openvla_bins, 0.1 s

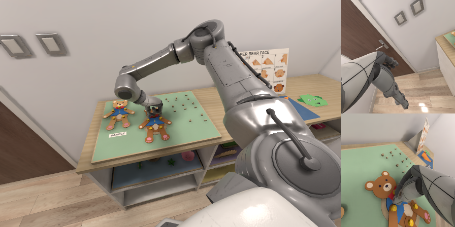R -87 8 675, -1 74 67, 88 -31 35, 0, tips 19 45 121, 20 55 122, 7 47 72, -11 45 64. L -595 40 200, 0 74 67, 58 55 -61, 104, tips 9 10 133, 25 -112 135, 6 -113 135, -11 -113 131. Base. Head -35 42. Camera 500, 0 -74 -67

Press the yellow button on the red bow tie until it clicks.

129 129 129 128 128 128 0 127 128 128 127 128 129 128 129 127 128 128 128 128 128 128 128 128 128 255 128 128 128 128 128 128 128 128 128 128 128 128 128 128 128 128 128
